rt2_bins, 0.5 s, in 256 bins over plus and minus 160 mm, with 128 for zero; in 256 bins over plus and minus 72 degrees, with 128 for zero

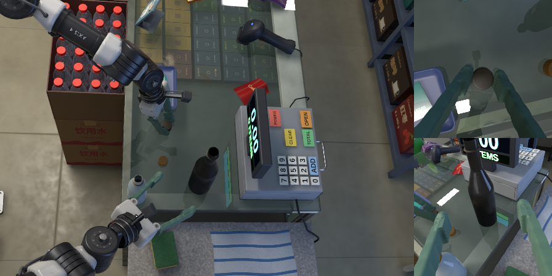R 772 -197 1143, 66 61 -44, 68 -74 0, 100. L 769 71 970, 29 -12 -95, -37 -93 0, 30. Camera 663 -552 2309, 15 39 -91, 99 -3 15

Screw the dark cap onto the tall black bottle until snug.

0 141 141 111 137 118 128 66 117 129 171 128 126 128 255
